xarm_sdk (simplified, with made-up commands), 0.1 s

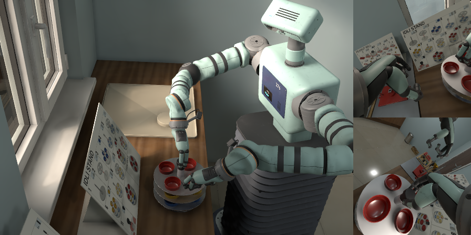R 502 146 170, 0 0 -100, 18 98 0, 27, tips 12 20 104, 17 60 105, 2 60 105. L 514 329 233, 2 -35 -94, -100 1 -2, 26, tips 13 -13 91, 13 -66 92, 6 -37 63. Base. Camera 842 1093 1070, -25 -77 -58, -96 28 5
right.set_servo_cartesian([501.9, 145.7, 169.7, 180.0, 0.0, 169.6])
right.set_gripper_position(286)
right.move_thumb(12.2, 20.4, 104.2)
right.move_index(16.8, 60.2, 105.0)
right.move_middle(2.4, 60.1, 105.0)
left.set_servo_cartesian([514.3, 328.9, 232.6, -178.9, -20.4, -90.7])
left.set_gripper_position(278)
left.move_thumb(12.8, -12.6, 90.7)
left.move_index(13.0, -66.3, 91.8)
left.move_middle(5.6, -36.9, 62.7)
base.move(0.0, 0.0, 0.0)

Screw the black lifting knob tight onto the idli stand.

right.set_servo_cartesian([502.7, 145.4, 168.2, 180.1, 0.0, 158.4])
right.set_gripper_position(130)
right.move_thumb(16.3, 53.7, 89.6)
right.move_index(16.5, 36.7, 97.0)
right.move_middle(3.3, 47.3, 100.8)
left.set_servo_cartesian([514.7, 329.2, 232.2, -178.9, -20.4, -90.7])
left.set_gripper_position(276)
left.move_thumb(12.9, -12.8, 90.7)
left.move_index(12.9, -66.1, 91.7)
left.move_middle(5.6, -36.9, 62.8)
base.move(0.1, 0.1, 0.0)
